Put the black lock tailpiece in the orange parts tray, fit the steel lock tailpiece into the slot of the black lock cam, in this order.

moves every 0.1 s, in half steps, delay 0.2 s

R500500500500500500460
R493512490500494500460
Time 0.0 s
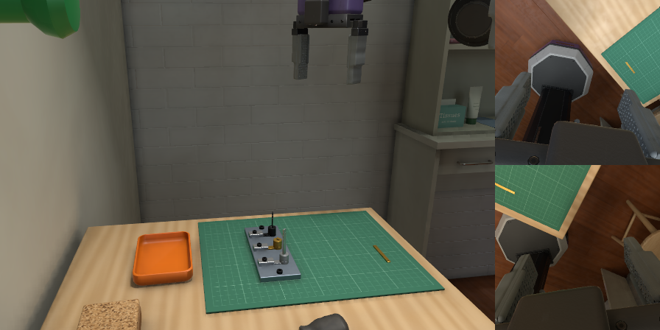C518 R535520426500600500428500569094e609425425 L571503343500600500428500569094e653452325

R479534475500482500460
R464558456500470500468
R451578443500460500500
R444588435500454500500
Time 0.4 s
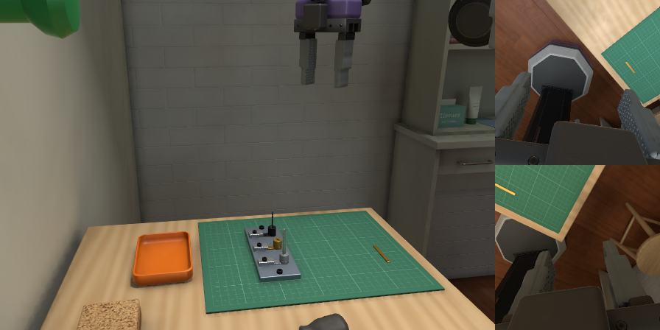C518 R533522424500600500425500566038e607425425 L571503343500600500428500569094e653452325

R442594431500452500500
R442594431500452502500e402546468
R442594431500452502500e406554466
R444596433498452502500e410562467
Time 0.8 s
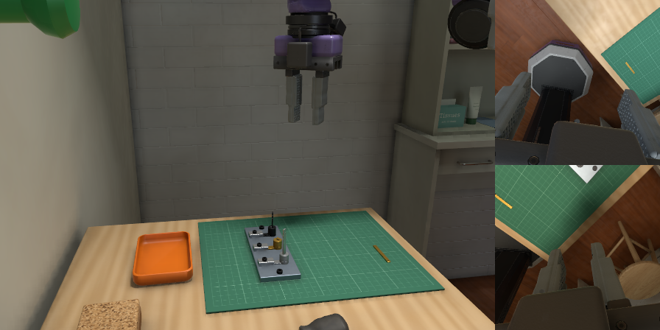C518 R525537414501600501411501545029e591429422 L571503343500600500428500569094e653452325

R446600435498450502500
R453604443498454502500
R462606456500460502500
R476598471500472502500
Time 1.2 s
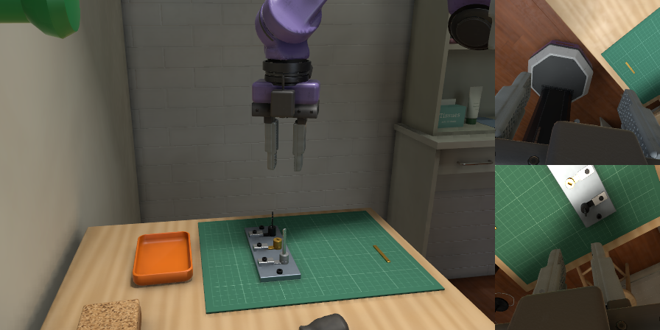C518 R516553403501600501402501519029e576438416 L571503343500600500428500569094e653452325

R487584485
R496558494
R500532500
hold
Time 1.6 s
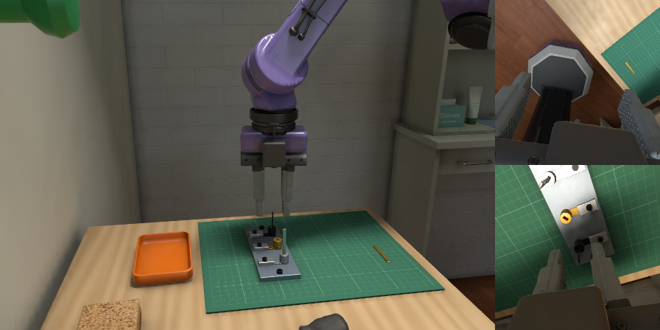C518 R512569398501600501400500504029e564451412 L571503343500600500428500569094e653452325

hold
hold
R500500498500498500470
hold
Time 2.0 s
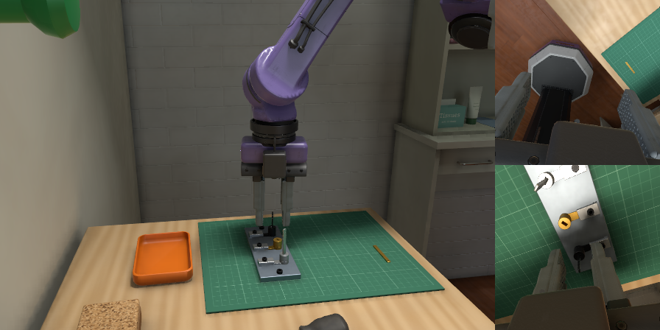C518 R512571398500600501400500504029e564452412 L571503343500600500428500569094e653452325

hold
R500500500
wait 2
R500492500
R500482500
R500466500
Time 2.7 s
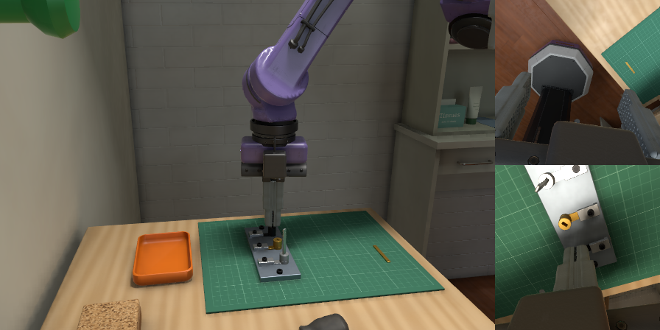C518 R512571398500600501400500503001e564452412 L571503343500600500428500569094e653452325

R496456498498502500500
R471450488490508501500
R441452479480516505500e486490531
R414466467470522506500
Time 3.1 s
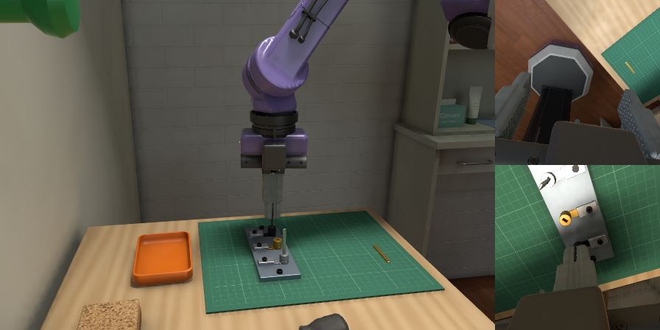C518 R511567398500600500400500503001e565449413 L571503343500600500428500569094e653452325

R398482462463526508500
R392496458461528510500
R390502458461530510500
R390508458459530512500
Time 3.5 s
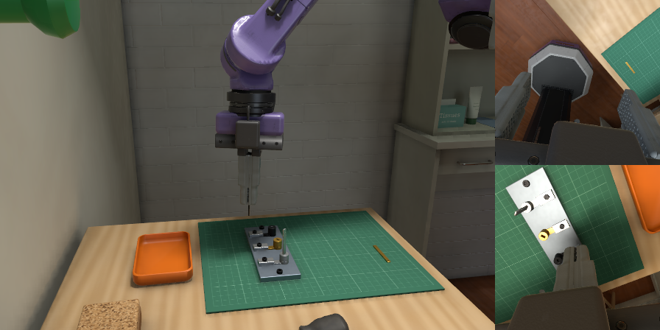C518 R498560392496599484401498515001e558451421 L571503343500600500428500569094e653452325

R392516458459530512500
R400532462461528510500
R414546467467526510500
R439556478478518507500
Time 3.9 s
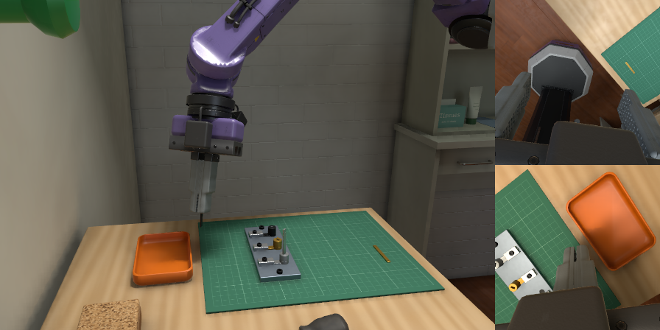C518 R483561386488594467405498530001e551458427 L571503343500600500428500569094e653452325

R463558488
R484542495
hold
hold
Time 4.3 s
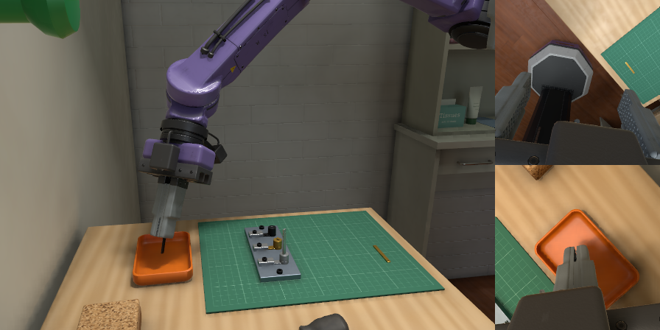C518 R471569381481587455409500540001e544470430 L571503343500600500428500569094e653452325

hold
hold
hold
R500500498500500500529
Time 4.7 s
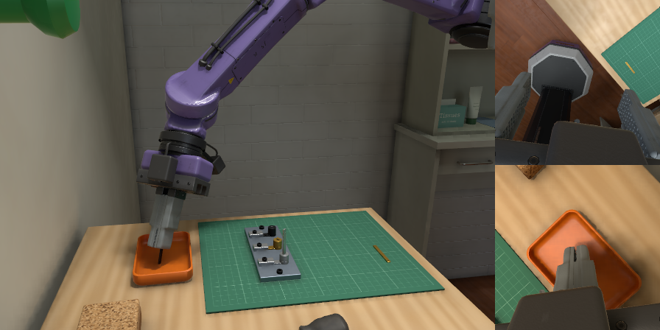C518 R470572381480587455409500541001e543473430 L571503343500600500428500569094e653452325

hold
hold
R500500500
hold
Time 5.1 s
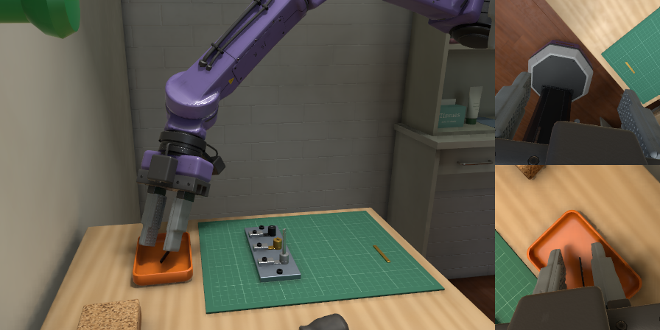C518 R470572381480587455409500541030e543473430 L571503343500600500428500569094e653452325

hold
R514468499502504498500e515466489
R532438496504510496500e533430480
R563414492508518492500
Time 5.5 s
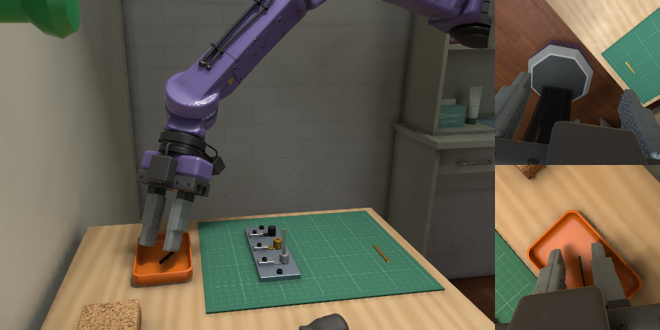C518 R470572381480587455409500541030e543473430 L571503343500600500428500569094e653452325

R591416491515526491500
R619438491517530487500
R635464492519534487500
R645492492519534485500
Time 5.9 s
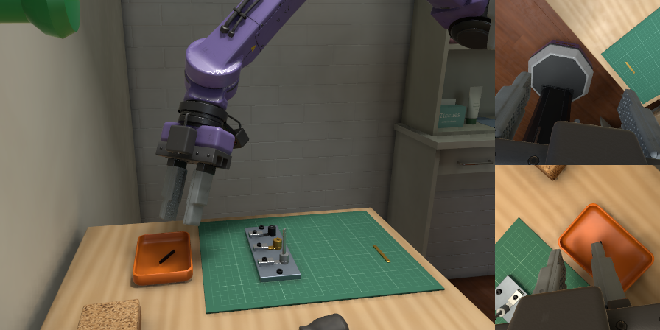C518 R480560380479590461413501550030e550459426 L571503343500600500428500569094e653452325

R643512492519534485500
R627540493519530487500
R600564496517526489500
R562578498510518493500
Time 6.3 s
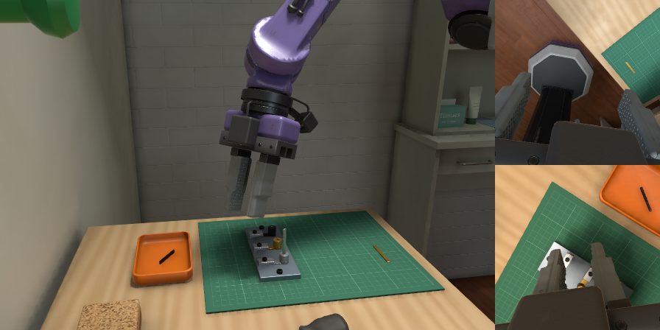C518 R503558378479594474425502566030e566446416 L571503343500600500428500569094e653452325

R530574500
R510550501e487528483
Re493516490
R502506500
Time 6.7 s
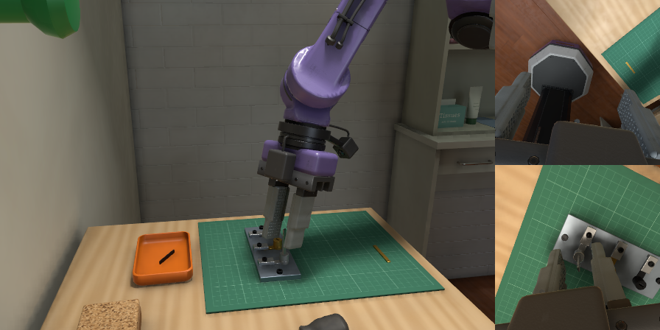C518 R513570378481596482432500573030e571449407 L571503343500600500428500569094e653452325

hold
hold
hold
R500502500500500500470
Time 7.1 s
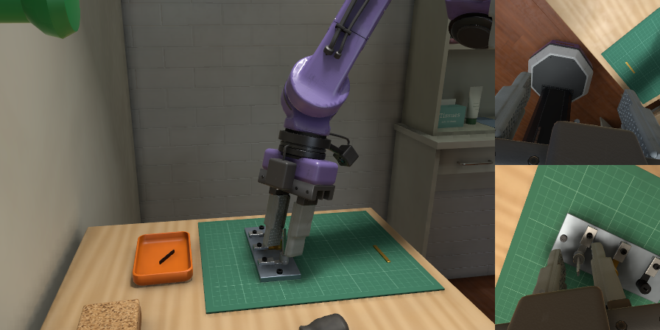C518 R514572378481597482432500573030e570451405 L571503343500600500428500569094e653452325

R502500498
hold
hold
hold
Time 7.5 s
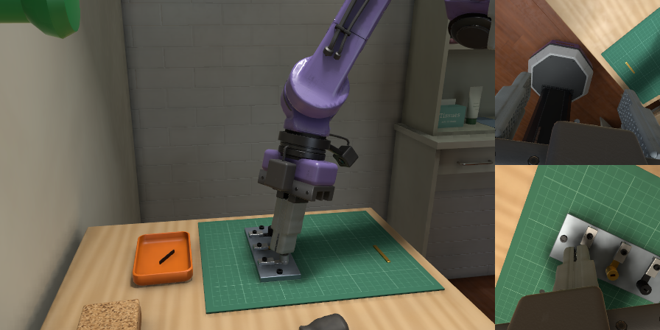C518 R514572378481597482432500573001e571451405 L571503343500600500428500569094e653452325

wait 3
R500490500
R500480500
R500466500
R502460502500498500500
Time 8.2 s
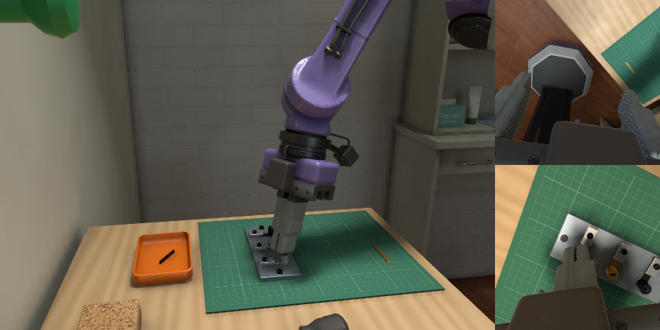C518 R513571378481596482432500573001e571450405 L571503343500600500428500569094e653452325

R499460512500486500500
R499468524500472500500
R496480536500462498500
R496488542500456498500
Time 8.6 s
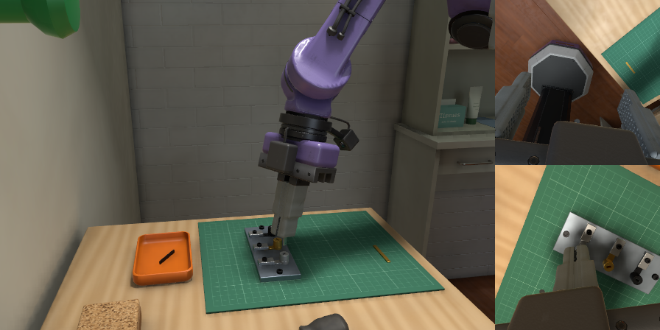C518 R514565379482596481429500570001e573448407 L571503343500600500428500569094e653452325

R495494544500456500500
R497496544500454500500
R497498544500456500500
R495500546500456500500
